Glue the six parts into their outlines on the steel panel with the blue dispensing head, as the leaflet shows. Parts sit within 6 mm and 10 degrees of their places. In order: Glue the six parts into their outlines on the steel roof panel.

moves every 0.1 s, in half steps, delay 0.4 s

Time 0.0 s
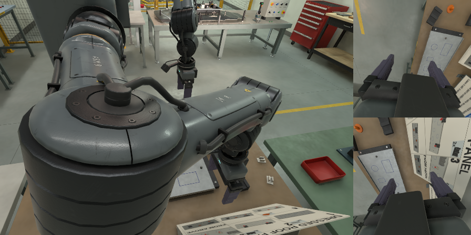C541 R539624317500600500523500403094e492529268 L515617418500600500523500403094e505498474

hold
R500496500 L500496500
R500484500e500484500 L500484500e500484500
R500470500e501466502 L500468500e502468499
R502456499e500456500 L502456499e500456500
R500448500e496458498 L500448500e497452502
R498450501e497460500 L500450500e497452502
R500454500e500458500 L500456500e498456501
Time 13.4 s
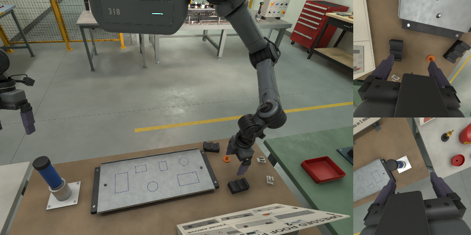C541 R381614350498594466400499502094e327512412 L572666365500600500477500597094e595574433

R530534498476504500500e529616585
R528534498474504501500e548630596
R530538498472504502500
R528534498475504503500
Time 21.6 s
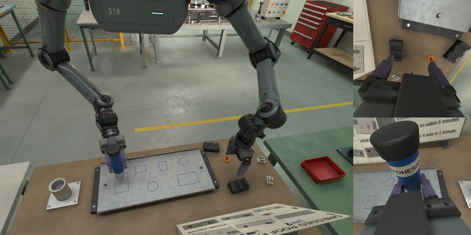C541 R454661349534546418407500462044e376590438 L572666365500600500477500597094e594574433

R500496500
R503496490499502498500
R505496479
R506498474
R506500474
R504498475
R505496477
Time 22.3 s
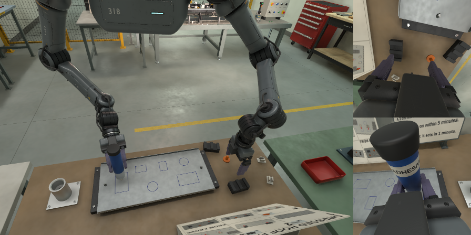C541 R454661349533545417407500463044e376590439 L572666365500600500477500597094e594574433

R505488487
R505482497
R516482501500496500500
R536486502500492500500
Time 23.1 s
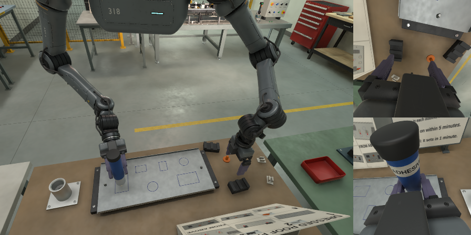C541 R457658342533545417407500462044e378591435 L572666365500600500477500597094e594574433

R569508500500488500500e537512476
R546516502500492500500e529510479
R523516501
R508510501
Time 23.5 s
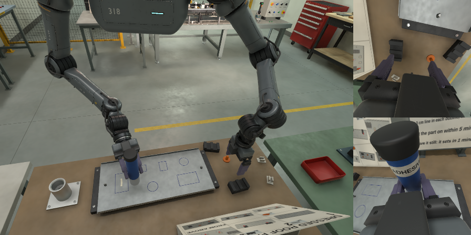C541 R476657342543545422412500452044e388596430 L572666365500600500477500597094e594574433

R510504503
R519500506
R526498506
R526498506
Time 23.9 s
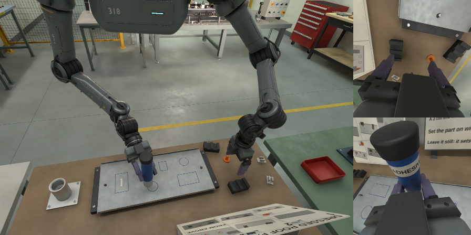C541 R485660342547545424415500448044e392597427 L572666365500600500477500597094e594574433

R523498505
R521496505
R515490504
R507484503
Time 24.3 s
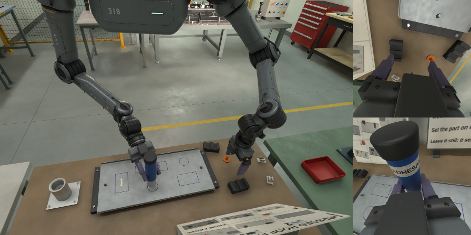C541 R489661343547545424415500447044e396598428 L572666365500600500477500597094e594574433

R519482506500496500500
R538484512499492498500
R564488518499488498500
R583496524500486500500
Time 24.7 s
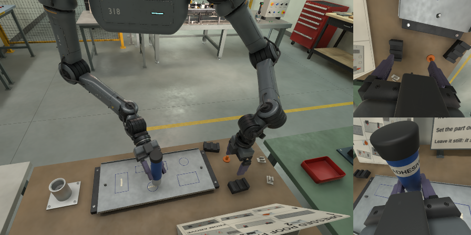C541 R493660344547545424415500448044e399598428 L572666365500600500477500597094e594574433

R591498524500484500500
R587500526500484500500
R569510522500488500500e543500482
R550518516500492500500
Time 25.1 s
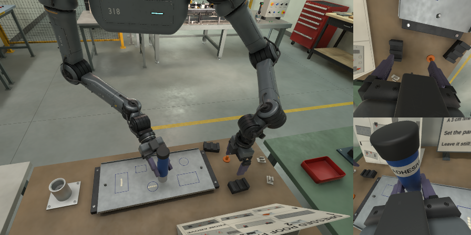C541 R501657346551545427418500443044e402599427 L572666365500600500477500597094e594574433

R525516507
R508510504500498500500
R510502503
R520500503
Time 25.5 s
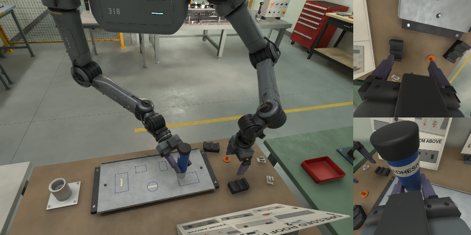C541 R520658352558545433424500434044e414599424 L572666365500600500477500597094e594574433

R526498506
R525498507
R523498505
R523496505
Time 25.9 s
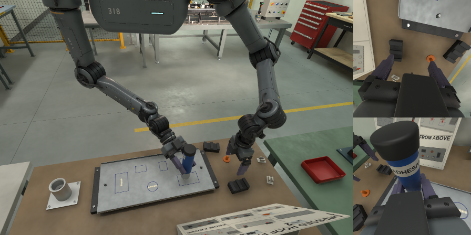C541 R524661353560545434426500433044e418599423 L572666365500600500477500597094e594574433

R514488502
R504484502
R498488501
R500494500
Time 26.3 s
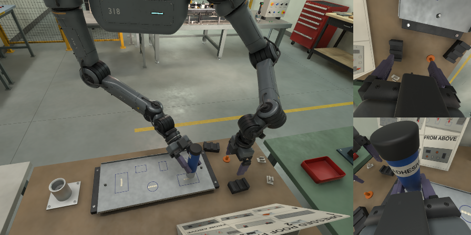C541 R529661354560545434426500433044e423598423 L572666365500600500477500597094e594574433

hold
hold
R494492516500496500500
R486488535500494500500
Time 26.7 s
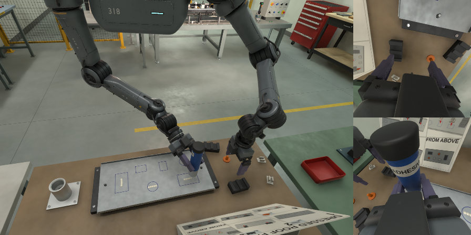C541 R531659354560545434426500433044e424598424 L572666365500600500477500597094e594574433

R473492559500490500500
R471498572500488500500
R474510563499490498500
R482518544499494498500
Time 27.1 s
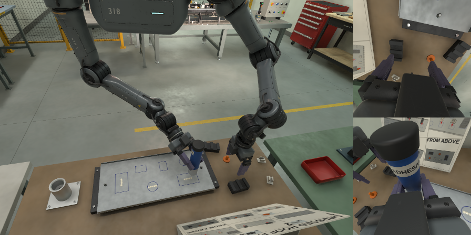C541 R530657358561545435427500431044e420599425 L572666365500600500477500597094e594574433

R493516522
R499510508
R499504508
R494500519
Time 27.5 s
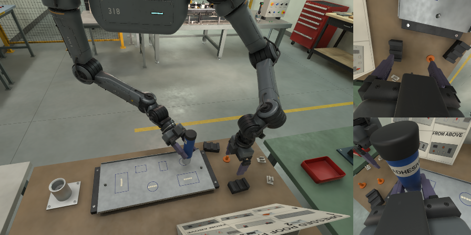C541 R524659370566545439432500426044e412599430 L572666365500600500477500597094e594574433

R493500525
R494500526
R496498525e490500507
R495496523e489500505
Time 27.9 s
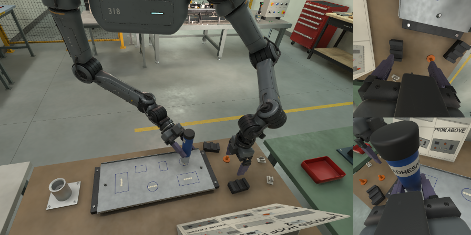C541 R523661374566545440433500426044e410598433 L572666365500600500477500597094e594574433

R495490513e489498505
R495482503e489498505
R477482492500502500500
R450486482500506500500
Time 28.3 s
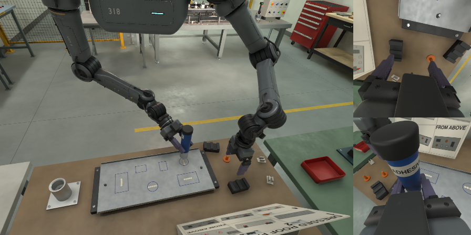C541 R522661380566545440433500426044e409598435 L572666365500600500477500597094e594574433

R421492472500510500500
R408498467500512500500
R416508471499512498500
R438516478499508498500
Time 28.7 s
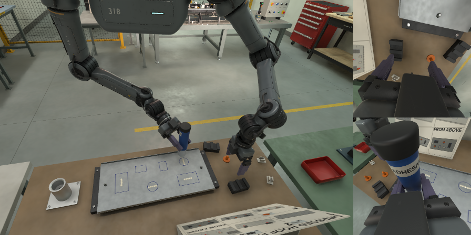C541 R518658379565545439432500427044e406598436 L572666365500600500477500597094e594574433

R469516490500504500500
R491512494
R505504489
R507500478
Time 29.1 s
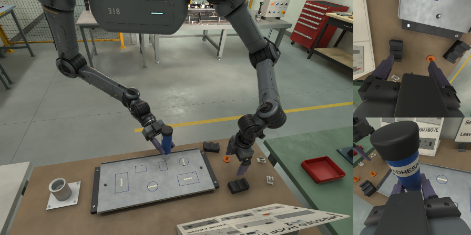C541 R500659373560545434426500433044e393596437 L572666365500600500477500597094e594574433

R506498474
R504498475
R505498477
R505496477
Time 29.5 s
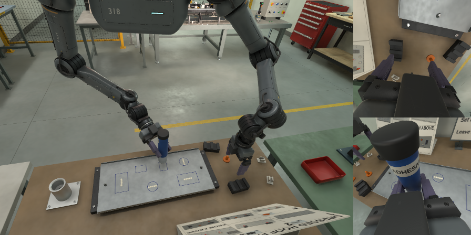C541 R498661370559545433425500434044e392596436 L572666365500600500477500597094e594574433

R504488485
R497482495e491498494
R477482502500504500500e480494502
R454486501500510500500e470492514
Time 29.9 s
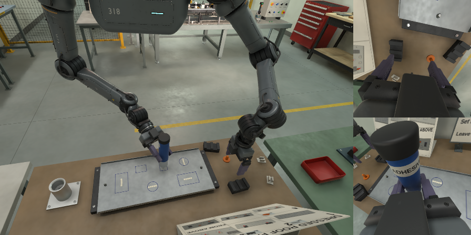C541 R500661364559545433425500434044e394597433 L572666365500600500477500597094e594574433

R428492502499514498500
R412498501499516498500
R421508502500514500500
R442518502498510501500
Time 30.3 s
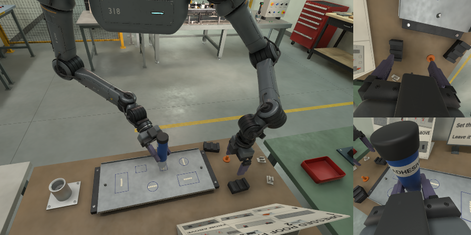C541 R496658364558546432424500435044e391596433 L572666365500600500477500597094e594574433

R473516500497506500500
R490510500
R490504497
R479500495
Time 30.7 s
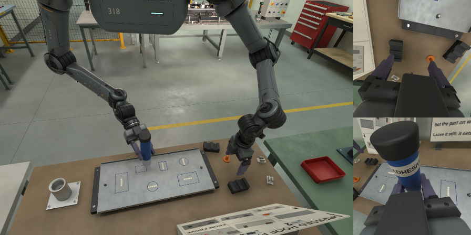C541 R478659364550545426417500444044e381592438 L572666365500600500477500597094e594574433

R474498494
R474500494
R475500493
R478496493
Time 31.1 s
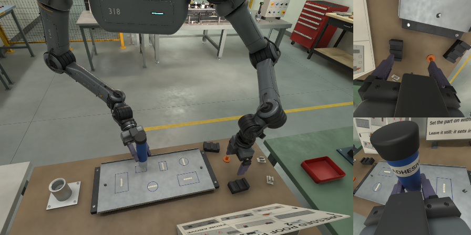C541 R476661364549545425416500445044e381592439 L572666365500600500477500597094e595574433

R486488498
R494484499
R500488500
hold
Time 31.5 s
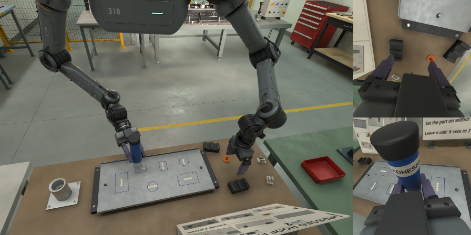C541 R470661362549545425416500445044e377590438 L572666365500600500477500597094e594574433

hold
hold
hold
R496486498500504500500
